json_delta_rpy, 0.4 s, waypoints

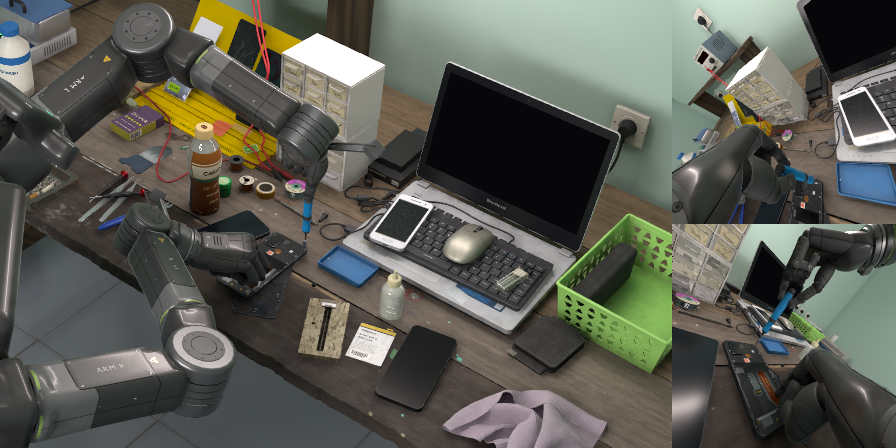R 486 225 18, 42 7 -91, 91 -2 42, 0, tips 21 44 80, 18 48 125, 6 44 75, -10 40 66, -22 39 60. L 585 302 139, -4 6 -100, -20 -98 -5, 3, tips 15 -34 124, 16 -58 126, 7 -45 62, -10 -43 56, -22 -42 51. Camera 329 -1141 1264, 16 76 -63, 99 -15 7

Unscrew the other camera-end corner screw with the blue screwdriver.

{"right": {"position": {"x": -0.7, "y": 0.3, "z": 0.0}, "thumb": {"thumb_x": 0.0, "thumb_y": 0.1, "thumb_z": 0.1}, "index": {"index_x": -0.1, "index_y": -0.3, "index_z": 0.1}, "middle": {"middle_x": 0.0, "middle_y": 0.0, "middle_z": -0.1}, "ring": {"ring_x": 0.2, "ring_y": -0.3, "ring_z": 0.0}, "little": {"little_x": 0.0, "little_y": 0.0, "little_z": -0.1}}, "left": {"position": {"x": -2.0, "y": 0.1, "z": 4.0}, "rotation": {"roll": -0.2, "pitch": 0.1, "yaw": -26.0}, "grip": 0.00, "thumb": {"thumb_x": 2.5, "thumb_y": -14.0, "thumb_z": -4.5}, "index": {"index_x": 2.1, "index_y": 14.3, "index_z": -5.1}, "middle": {"middle_x": -0.1, "middle_y": 0.7, "middle_z": 0.9}, "ring": {"ring_x": -0.2, "ring_y": -0.2, "ring_z": -0.2}, "little": {"little_x": 0.4, "little_y": 0.0, "little_z": 0.0}}}
